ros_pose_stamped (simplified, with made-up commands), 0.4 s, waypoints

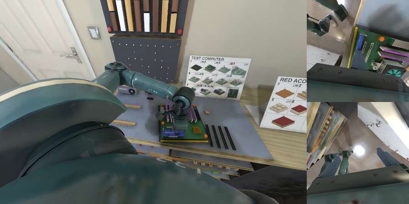R 360 -381 216, 0 0 -100, 0 -100 0, 110. L 341 174 105, 1 1 -100, 69 72 1, 0. Base. Head 46 44. Camera 83 58 548, 50 52 -70, 72 -69 0
right_pose: {position: {x: 0.3600, y: -0.3812, z: 0.2157}, orientation: {x: -1.000, y: 0.000, z: -0.001, w: 0.001}}
right_gripper: {position: 0.1100}
left_pose: {position: {x: 0.3407, y: 0.1742, z: 0.1053}, orientation: {x: 0.374, y: 0.927, z: 0.004, w: 0.002}}
left_gripper: {position: 0.0000}
base: {forward: 0.0000, left: 0.0000, turn_left: 0.000}
head: {pan: 0.805, tilt: 0.775}

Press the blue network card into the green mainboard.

right_pose: {position: {x: 0.3618, y: -0.3805, z: 0.2159}, orientation: {x: -1.000, y: 0.000, z: 0.000, w: 0.000}}
left_pose: {position: {x: 0.3401, y: 0.1752, z: 0.1114}, orientation: {x: 0.374, y: 0.927, z: 0.000, w: 0.001}}
base: {forward: -0.0001, left: 0.0000, turn_left: 0.000}
head: {pan: 0.802, tilt: 0.775}
